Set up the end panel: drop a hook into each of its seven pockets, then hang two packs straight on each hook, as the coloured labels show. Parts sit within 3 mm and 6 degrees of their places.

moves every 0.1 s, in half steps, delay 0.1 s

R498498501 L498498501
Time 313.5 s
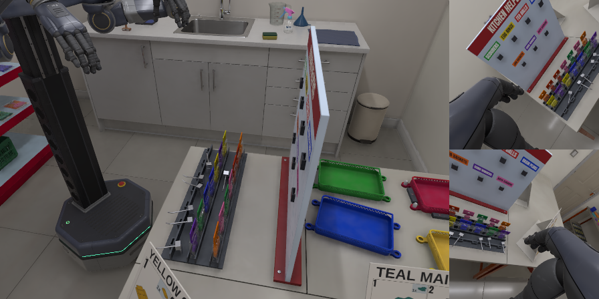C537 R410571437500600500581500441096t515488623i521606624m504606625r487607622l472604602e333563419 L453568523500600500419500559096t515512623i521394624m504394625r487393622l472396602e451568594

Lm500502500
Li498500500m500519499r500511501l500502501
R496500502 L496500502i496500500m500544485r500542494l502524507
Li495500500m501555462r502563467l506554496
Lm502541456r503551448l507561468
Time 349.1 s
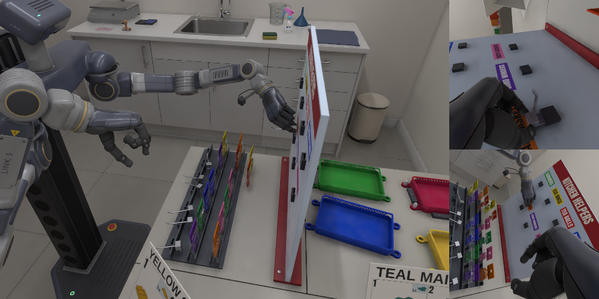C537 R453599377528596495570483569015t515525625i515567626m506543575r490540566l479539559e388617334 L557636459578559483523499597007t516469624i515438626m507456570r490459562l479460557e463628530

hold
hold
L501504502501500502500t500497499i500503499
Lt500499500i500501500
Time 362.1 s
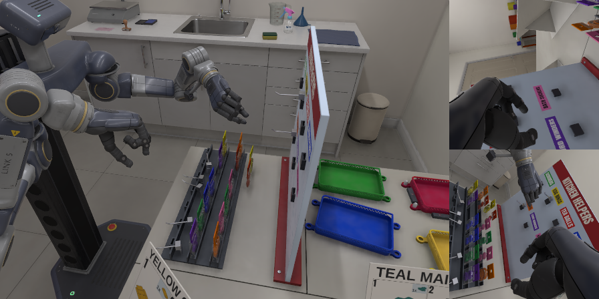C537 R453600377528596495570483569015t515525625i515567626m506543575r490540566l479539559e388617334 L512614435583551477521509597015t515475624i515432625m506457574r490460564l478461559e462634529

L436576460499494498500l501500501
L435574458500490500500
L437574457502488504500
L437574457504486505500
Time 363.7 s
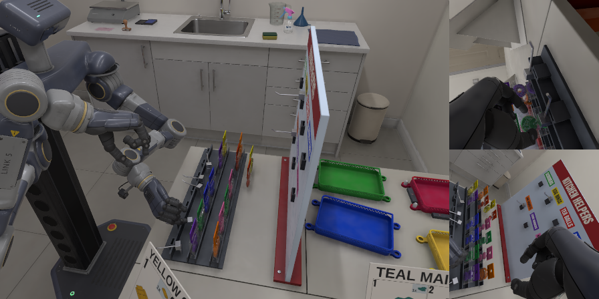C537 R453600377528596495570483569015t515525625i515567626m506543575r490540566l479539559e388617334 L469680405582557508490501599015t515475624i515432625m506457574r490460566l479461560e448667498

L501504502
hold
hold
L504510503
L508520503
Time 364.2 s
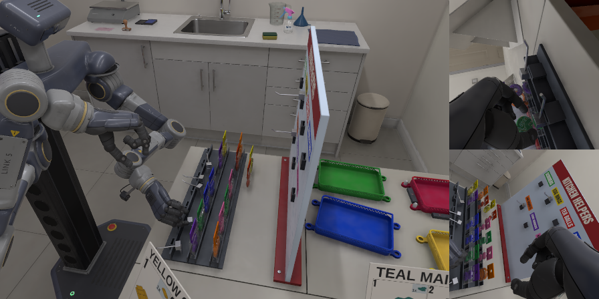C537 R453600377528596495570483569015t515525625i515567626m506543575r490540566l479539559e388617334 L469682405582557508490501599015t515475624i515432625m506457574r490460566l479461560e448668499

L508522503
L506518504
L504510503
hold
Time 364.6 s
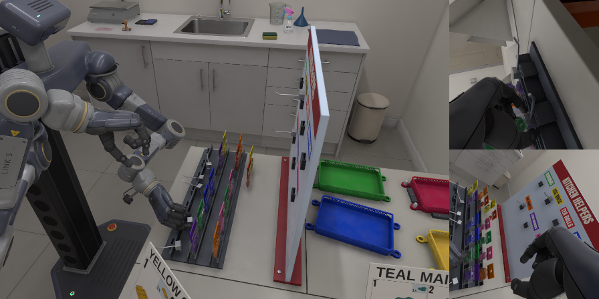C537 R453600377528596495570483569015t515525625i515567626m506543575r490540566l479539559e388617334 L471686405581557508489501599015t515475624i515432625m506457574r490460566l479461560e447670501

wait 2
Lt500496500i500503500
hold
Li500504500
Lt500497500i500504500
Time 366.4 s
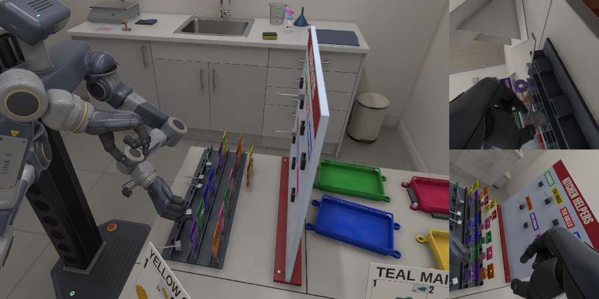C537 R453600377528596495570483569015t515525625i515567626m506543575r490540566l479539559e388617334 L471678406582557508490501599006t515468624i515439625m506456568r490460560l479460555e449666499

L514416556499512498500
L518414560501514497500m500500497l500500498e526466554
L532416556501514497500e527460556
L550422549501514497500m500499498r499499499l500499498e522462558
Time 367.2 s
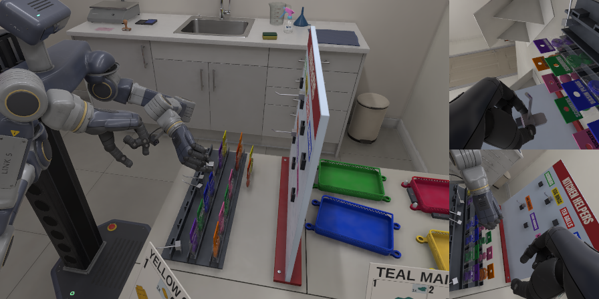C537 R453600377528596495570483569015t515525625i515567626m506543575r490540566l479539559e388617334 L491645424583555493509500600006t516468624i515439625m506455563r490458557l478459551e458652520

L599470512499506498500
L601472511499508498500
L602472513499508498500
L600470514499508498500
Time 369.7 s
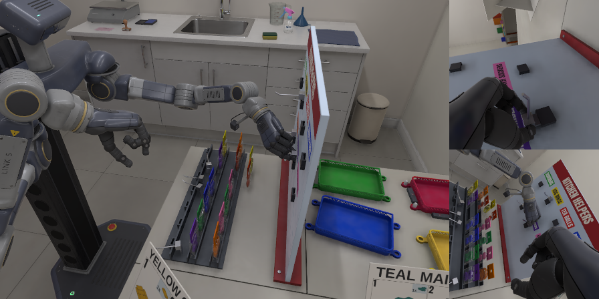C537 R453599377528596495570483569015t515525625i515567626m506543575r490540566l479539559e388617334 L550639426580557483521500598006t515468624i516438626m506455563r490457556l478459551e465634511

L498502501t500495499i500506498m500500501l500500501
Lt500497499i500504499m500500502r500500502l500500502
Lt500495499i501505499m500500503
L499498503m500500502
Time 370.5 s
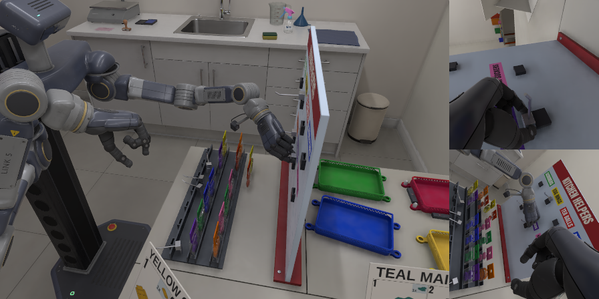C537 R453600377528596495570483569015t515525625i515567626m506543575r490540566l479539559e388617334 L550640426579559484520500598009t516470625i515436626m506455564r490458557l478459552e465633510

Lt500504500i500496500
Lt499504500
Lt499503500i499497500
Lt499503500i499498499
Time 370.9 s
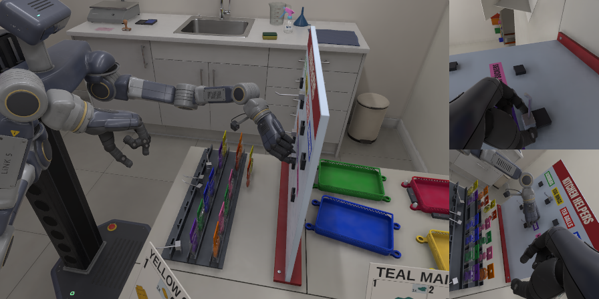C537 R453600377528596495570483569015t515525625i515567626m506543575r490540566l479539559e388617334 L550640426579559484520500598014t516474624i515433626m506456564r490458556l478459551e465633510

hold
L496498502
L485490505i500501500
L467480509m500500501r500500501l500500501
L443476515t500499500i500501501m500501505r500500503l501501504
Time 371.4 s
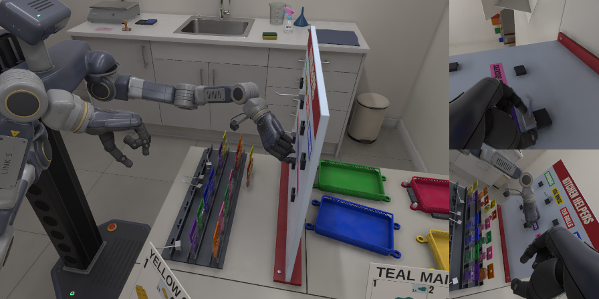C537 R453600377528596495570483569015t515525625i515567626m506543575r490540566l479539559e388617334 L550640426579559484520500598017t516475624i515431625m506456564r490458556l478459551e465634511

L422480518m500501507r500501503l501501503
L405490515497500499500m500502505r500502507l501502504e489524554
L396502506496500497500m500500505l501502503e484530550
L397516485492502493500m500499504l501502503
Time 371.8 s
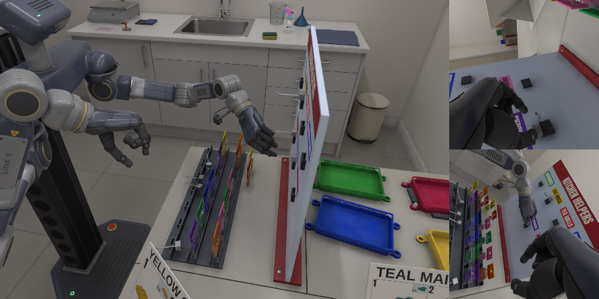C537 R453600377528596495570483569015t515525625i515567626m506543575r490540566l479539559e388617334 L533635429580558483520500598015t516475624i515432626m507457570r490459560l479460555e463637521

L403528465488502488500r500500502l500500502
L407538454488500488500r500500502
L409538451488498490500m500500501l500500501
L408536449492494493500l500500501
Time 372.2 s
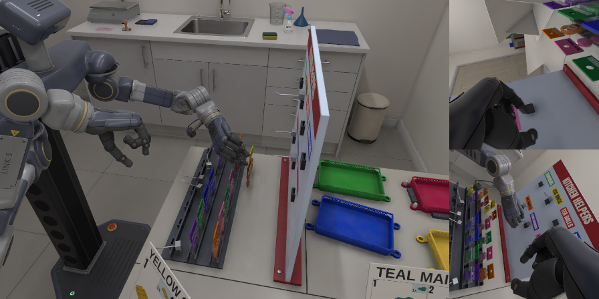C537 R453600377528596495570483569015t515525625i515567626m506543575r490540566l479539559e388617334 L515640424583551479521505598015t516475624i515432626m507456573r490460565l479461558e458649525

L408534449496492497500
L410534448504488503500
L412534447508484507500
L416536445509482509500e498500410
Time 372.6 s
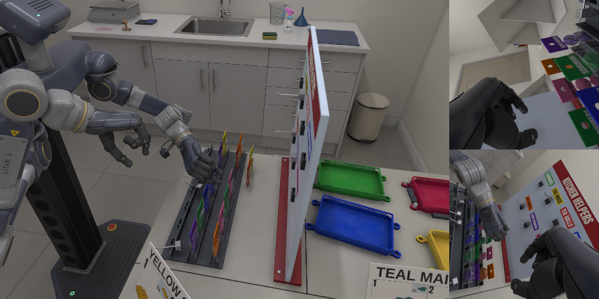C537 R453600377528596495570483569015t515525625i515567626m506543575r490540566l479539559e388617334 L493649411586548483515508599015t516475624i515432626m507457574r490460566l478461559e454660514

L419542444509482509500
L425548441508484507500
L428554439506486504500
L434560438503488501500
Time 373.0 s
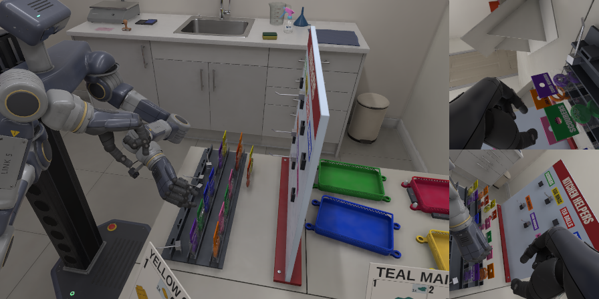C537 R453600377528596495570483569015t515525625i515567626m506543575r490540566l479539559e388617334 L475659399584555497502502600015t516475624i515432626m507457574r490460566l478461559e452660494

L442564439500490500500
L452564448500492500500
L466560458499494498500e474504461
L487548477499496498500
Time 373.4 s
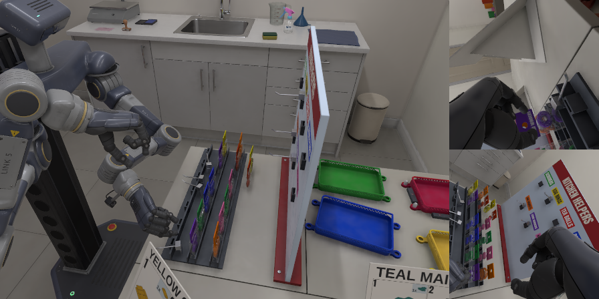C537 R453600377528596495570483569015t515525625i515567626m506543575r490540566l479539559e388617334 L463673386583555505493500600015t516475624i515432626m507457574r490460566l478461559e445663479

L505532496
L506518504
hold
hold
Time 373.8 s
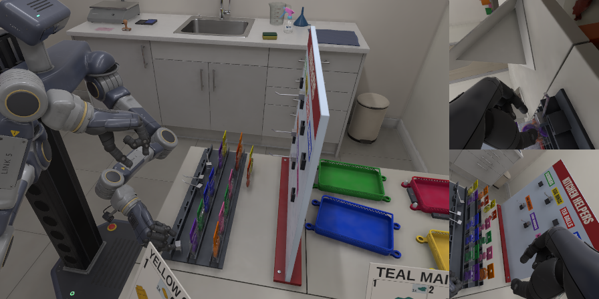C537 R453600377528596495570483569015t515525625i515567626m506543575r490540566l479539559e388617334 L462680383584554507491500600015t516475624i515432626m507457574r490460566l478461559e443664478

hold
L503508501498500501500
L508520503
L509524505499500503500
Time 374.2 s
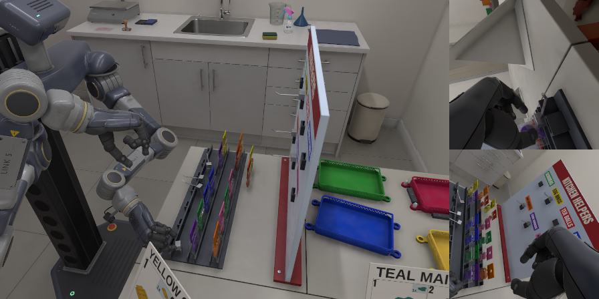C537 R453600377528596495570483569015t515525625i515567626m506543575r490540566l479539559e388617334 L462681383584555507492501600015t516475624i515432626m507457574r490460566l478461559e443664478

L506520504
L504510503
hold
hold
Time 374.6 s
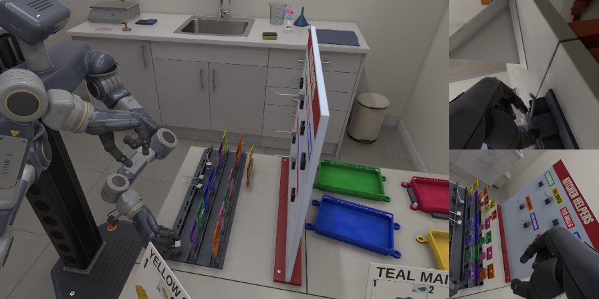C537 R453600377528596495570483569015t515525625i515567626m506543575r490540566l479539559e388617334 L464686383583556506491501600015t516475624i515432626m507457574r490460566l478461559e442666480

Lt499496500i500505500
Lt500495500i501506500
Lt500495500i501507500
Lt500496500
Lt499500500
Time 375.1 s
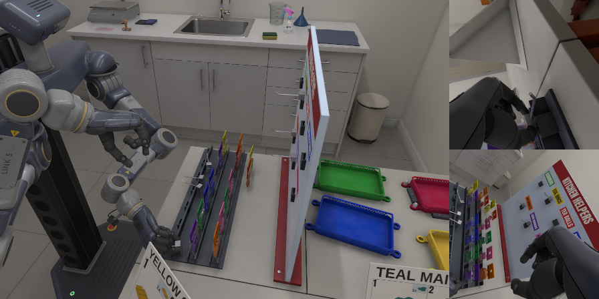C537 R453600377528596495570483569015t515525625i515567626m506543575r490540566l479539559e388617334 L464686383583556506492501600008t515471624i516438626m507457574r490460566l478461559e442666480

Lt500494498i501508497m500500499r500500499
Lt501487496i502514495m500500497r500500497l501499498
Lt502483495i503516494
L499496503t502483495m500500497r500500497l501499497
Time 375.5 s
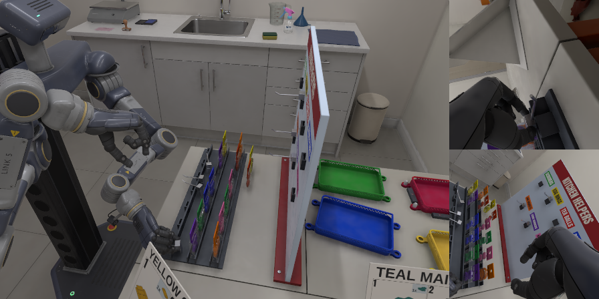C537 R453600377528596495570483569015t515525625i515567626m506543575r490540566l479539559e388617334 L464686383583556506492501600007t515470624i516440625m507456573r490460565l479461559e442666480

L499482503t502483494i502516494m500500497r500500497
L499466503m500500497l500500498
L499450503t502483495m500500497r500500497l500500498
L503438505
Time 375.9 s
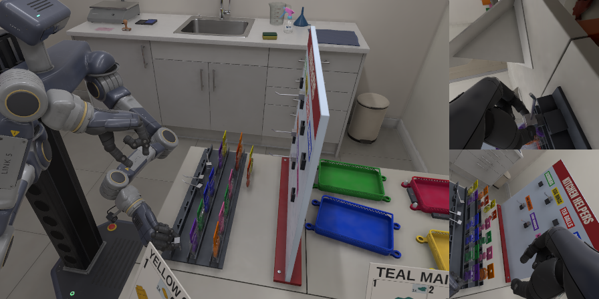C537 R453600377528596495570483569015t515525625i515567626m506543575r490540566l479539559e388617334 L464681383583556506492501600006t515469624i516440625m507456568r490460561l479460555e443665479

L509424514499504498500m500500497r500500497l500499498
L517414525501508497500e530468512
L524408531501510497500m500500497r500499498l500499498e536462518
L532406529502510499500
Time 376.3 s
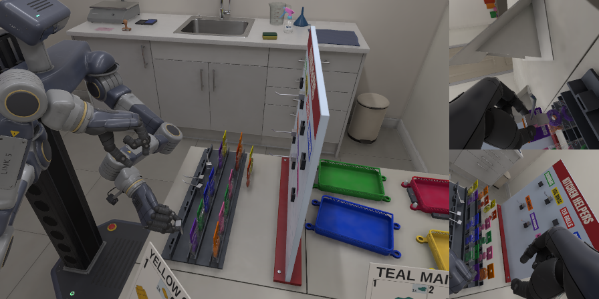C537 R453600377528596495570483569015t515525625i515567626m506543575r490540566l479539559e388617334 L467664386584555503496501600006t515469624i516440625m507456565r491460558l479459553e447660480

L548414526500510500500
L564426522499510498500m500499498r499499499l500499499
L579442520501510497500
L588454517502510499500
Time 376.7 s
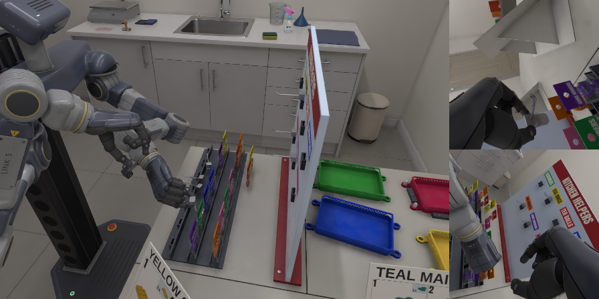C537 R453600377528596495570483569015t515525625i515567626m506543575r490540566l479539559e388617334 L479647391584554497504501600006t515469624i516440625m507456563r490459557l478458552e454652485

L596464514500510500500r500499499
L596470511499508498500
L596472511499508498500e518472523
L596472511499508498500e518466518
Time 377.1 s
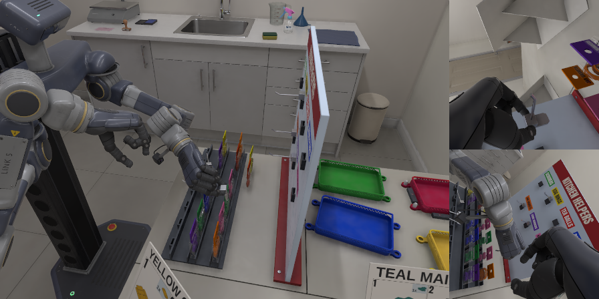C537 R453600377528596495570483569015t515525625i515567626m506543575r490540566l479539559e388617334 L500639393584554491510500599007t515469624i516440625m507455562r490458556l478458551e459646491

L598472510499510498500
L596472511500510500500
L591474509500508500500
L586476507499506498500
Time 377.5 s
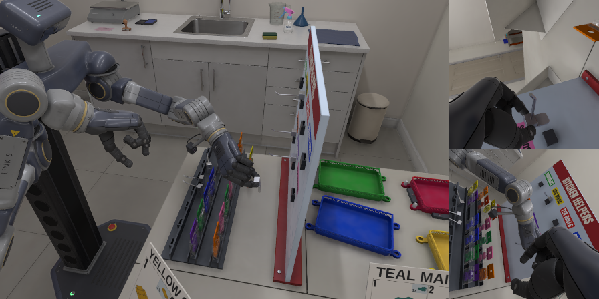C537 R453600377528596495570483569015t515525625i515567626m506543575r490540566l479539559e388617334 L522634395583554486517500599007t515469624i516440625m507455562r490458556l478458551e462639493

L574484502499506498500
L559490498
L543494497
L530498497
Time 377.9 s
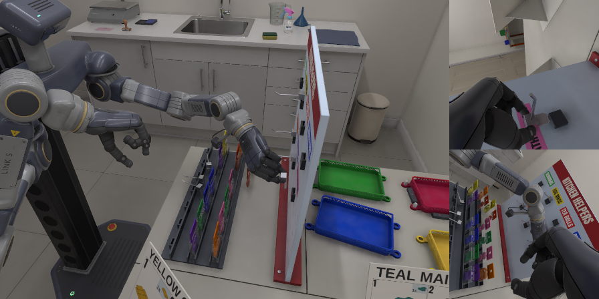C537 R453600377528596495570483569015t515525625i515567626m506543575r490540566l479539559e388617334 L537631394583554483520500598007t515469624i516440625m507455562r490458556l478458551e462631488

L515498499
hold
hold
hold
hold
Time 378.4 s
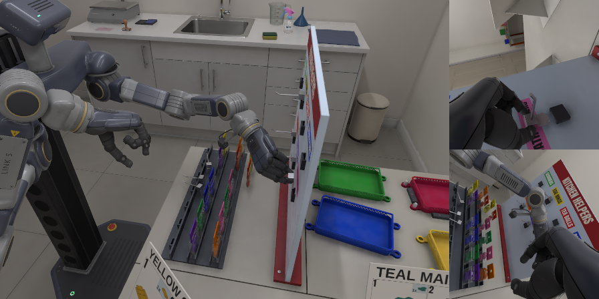C537 R453600377528596495570483569015t515525625i515567626m506543575r490540566l479539559e388617334 L541631394583553483520500598007t515469624i516440625m507455562r490458556l478458551e462628485

hold
L504504500498500501500t501491498i501508498
L512512497496500502500t500501500i500501500
L508514498t500499500i500501500
L501516502t500499500i500501500
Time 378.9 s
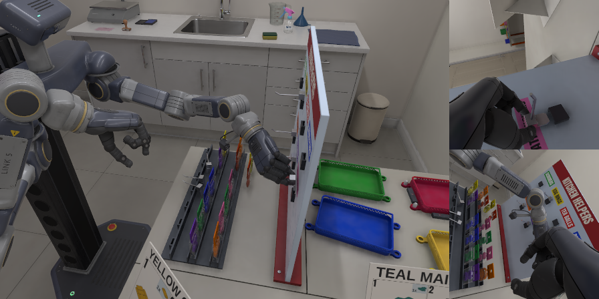C537 R453600377528596495570483569015t515525625i515567626m506543575r490540566l479539559e388617334 L542632393583554482520501598008t515470624i515439626m507455562r490458556l478458551e461628484

L499518503500500504500
L501520502502500508500
L501518502502500508500i500502499
L499516503502500508500t500498499
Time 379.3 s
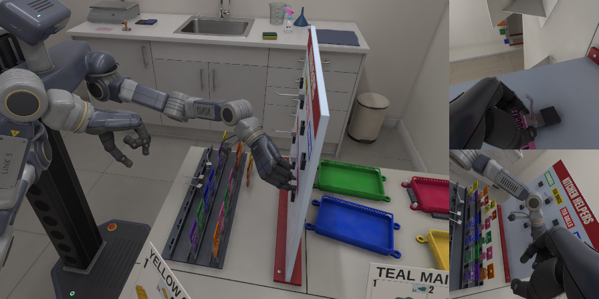C537 R453600377528596495570483569015t515525625i515567626m506543575r490540566l479539559e388617334 L543636393581556482520502598009t515471625i515438626m507455562r490458556l478458551e461629483

Lt500497499i500502499
L499502503i500503499
hold
Lt500497499
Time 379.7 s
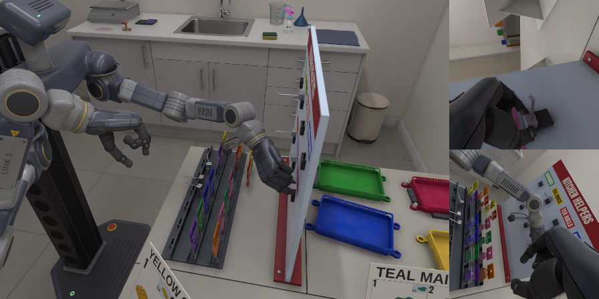C537 R453600377528596495570483569015t515525625i515567626m506543575r490540566l479539559e388617334 L543639393579559483520501598009t515471624i515439625m507455562r490458556l478458551e460628481

Lt500502499i500498499
Lt500504499i500494499m500501505r500500503l501502502
Lt500505500i500493499m500501504r500501504l500501503
Li500495500m499501507r500502507l501502505
L493496503i500498501m499500506l500501503
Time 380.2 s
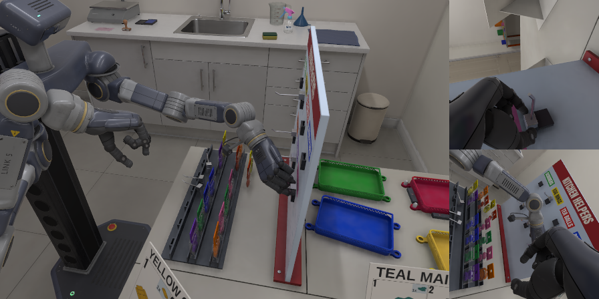C537 R453600377528596495570483569015t515525625i515567626m506543575r490540566l479539559e388617334 L543639393579559483520501598014t515474623i515434624m507456566r490458558l478459553e460628481

L483488506m499500506r500500504
L471480510t500499501m500500504r500500502l500500502
L452478515r500500502
L429482519t500499500m500500502r500500502e512524548
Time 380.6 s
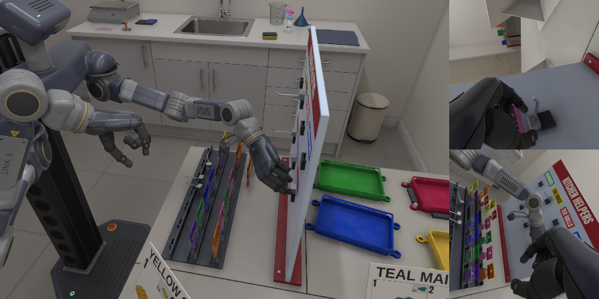C537 R453600377528596495570483569015t515525625i515567626m506543575r490540566l479539559e388617334 L540637393579559483520501598017t515476624i515431625m506457572r490459564l478460556e461630484

L412488525l500500502
L406498530r500500501
L414518546
L428534562500502500500
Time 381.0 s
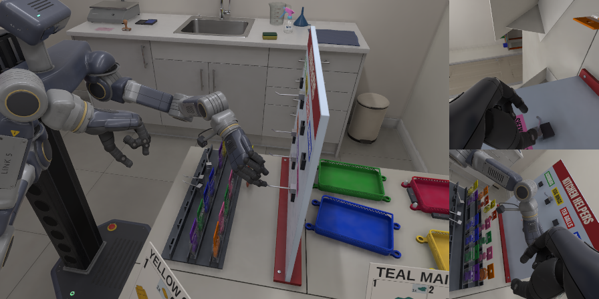C537 R453600377528596495570483569015t515525625i515567626m506543575r490540566l479539559e388617334 L525635397579559483520501598015t515475624i516431625m506457574r490459566l478460559e463637495

L437544571499504498500
L440544574501504497500
L441544575501504497500
L441544575501504497500e463558574
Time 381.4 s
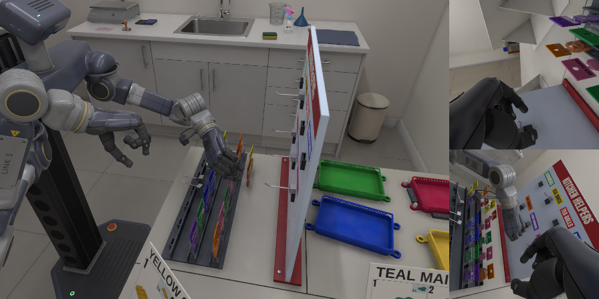C537 R453600377528596495570483569015t515525625i515567626m506543575r490540566l479539559e388617334 L508643412580557481522501597016t515475624i516431625m506457574r490460566l478460559e459652510

L440546578501504497500
L442546577502504499500
L442546577502504499500
L441546575501504497500
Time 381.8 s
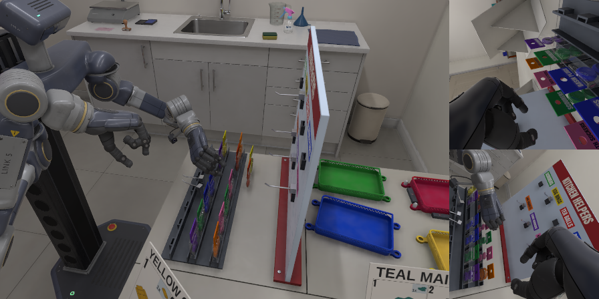C537 R453600377528596495570483569015t515525625i515567626m506543575r490540566l479539559e388617334 L497651426580556479525501597016t515475624i516431625m506457574r490460566l478460559e449665526

L443546575501504497500
L445550574502504499500
L447556570502504499500
L449560565
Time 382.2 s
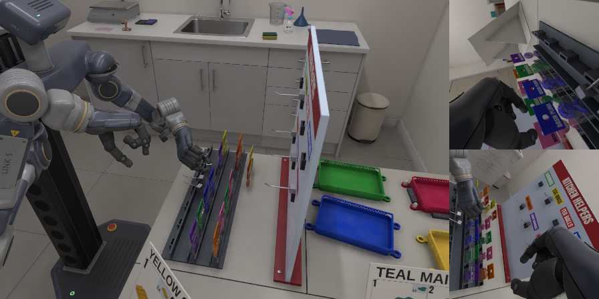C537 R453600377528596495570483569015t515525625i515567626m506543575r490540566l479539559e388617334 L484661442581554476528500596016t515475624i516431625m506457574r490460566l478460559e428679537

L462558550500502500500e363550484
L477556536499502498500e390530484
L492550520e436510500
L503540507e473500504
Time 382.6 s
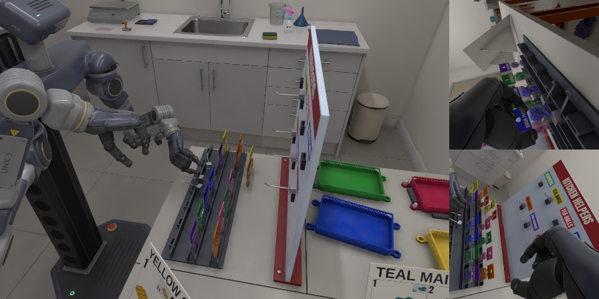C537 R453599377528596495570483569015t515525625i515567626m506543575r490540566l479539559e388617334 L475673454581553475530500595016t515475624i516431625m506457574r490460566l478460559e399689537

L504524500e492498502
hold
L499502503
L499500503
